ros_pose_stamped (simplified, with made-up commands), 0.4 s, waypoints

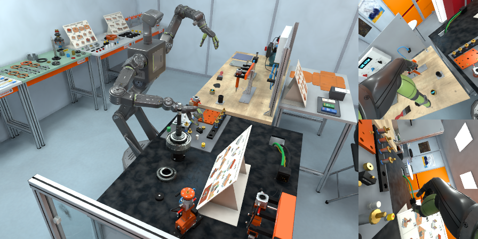R 566 -364 1001, 70 -21 -68, 61 68 42, 11, tips 15 29 124, 15 66 125, 6 43 74, -10 40 66, -22 40 59. L 409 214 1281, 0 0 -100, -100 0 0, 96, tips 15 12 123, 21 -106 124, 4 -106 125, -13 -107 122, -28 -104 102. Base. Camera 938 -1598 1834, -32 78 -54, 92 40 3
right_pose: {position: {x: 0.5664, y: -0.3643, z: 1.0012}, orientation: {x: 0.397, y: 0.825, z: 0.062, w: 0.397}}
right_gripper: {position: 0.0109}
right_thumb: {thumb_x: 0.0152, thumb_y: 0.0287, thumb_z: 0.1242}
right_index: {index_x: 0.0150, index_y: 0.0659, index_z: 0.1249}
right_middle: {middle_x: 0.0065, middle_y: 0.0432, middle_z: 0.0738}
right_ring: {ring_x: -0.0099, ring_y: 0.0400, ring_z: 0.0658}
right_little: {little_x: -0.0217, little_y: 0.0396, little_z: 0.0591}
left_pose: {position: {x: 0.4085, y: 0.2136, z: 1.2811}, orientation: {x: 0.707, y: -0.707, z: -0.001, w: 0.000}}
left_gripper: {position: 0.0960}
left_thumb: {thumb_x: 0.0150, thumb_y: 0.0120, thumb_z: 0.1231}
left_index: {index_x: 0.0211, index_y: -0.1057, index_z: 0.1242}
left_middle: {middle_x: 0.0040, middle_y: -0.1062, middle_z: 0.1253}
left_ring: {ring_x: -0.0126, ring_y: -0.1069, ring_z: 0.1215}
left_little: {little_x: -0.0281, little_y: -0.1044, little_z: 0.1022}
base: {forward: 0.0000, left: 0.0000, turn_left: 0.000}

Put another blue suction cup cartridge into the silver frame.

right_pose: {position: {x: 0.5630, y: -0.3652, z: 0.9914}, orientation: {x: 0.522, y: 0.810, z: 0.061, w: 0.260}}
right_gripper: {position: 0.0108}
right_thumb: {thumb_x: 0.0149, thumb_y: 0.0276, thumb_z: 0.1238}
right_index: {index_x: 0.0148, index_y: 0.0655, index_z: 0.1248}
right_middle: {middle_x: 0.0064, middle_y: 0.0434, middle_z: 0.0741}
right_ring: {ring_x: -0.0099, ring_y: 0.0408, ring_z: 0.0649}
right_little: {little_x: -0.0215, little_y: 0.0396, little_z: 0.0591}
left_pose: {position: {x: 0.4082, y: 0.2139, z: 1.2813}, orientation: {x: 0.707, y: -0.707, z: 0.000, w: 0.000}}
